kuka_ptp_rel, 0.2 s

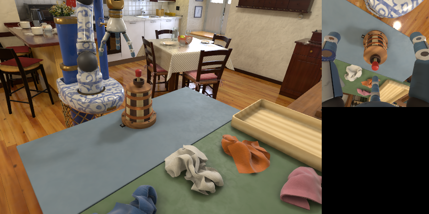R joints 28 -22 28 110 9 90 -89, 305 54 349, -1 -1 -100, 3 100 -1, 142, tips 0 -82 147, 71 41 147, -71 41 147. Torso joints 483. Base. Camera 1170 -424 598, -65 58 -49, 65 76 4

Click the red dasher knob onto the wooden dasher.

END
